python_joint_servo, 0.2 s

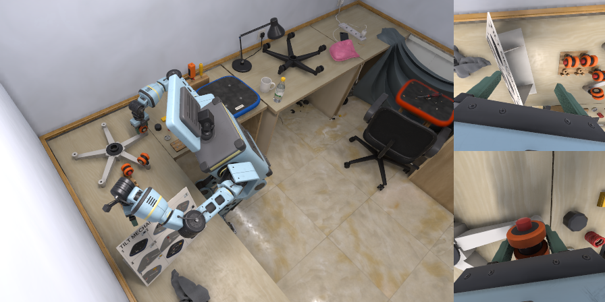R joints 120 85 -96 116 -94 84 96, 407 -451 816, -1 -2 -100, -90 -43 2, 58. L joints 138 34 -76 76 98 -115 45, 569 241 1081, 0 0 -100, 0 -100 0, 110. Torso joints 333. Base. Camera 482 898 2333, -28 -53 -80, -92 38 7
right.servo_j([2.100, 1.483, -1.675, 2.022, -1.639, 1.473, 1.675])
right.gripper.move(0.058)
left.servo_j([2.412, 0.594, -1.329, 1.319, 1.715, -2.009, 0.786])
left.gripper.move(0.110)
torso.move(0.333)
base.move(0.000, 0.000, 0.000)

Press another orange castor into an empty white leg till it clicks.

right.servo_j([2.073, 1.482, -1.699, 2.015, -1.658, 1.417, 1.668])
right.gripper.move(0.048)
left.servo_j([2.414, 0.584, -1.331, 1.305, 1.712, -2.011, 0.782])
torso.move(0.332)
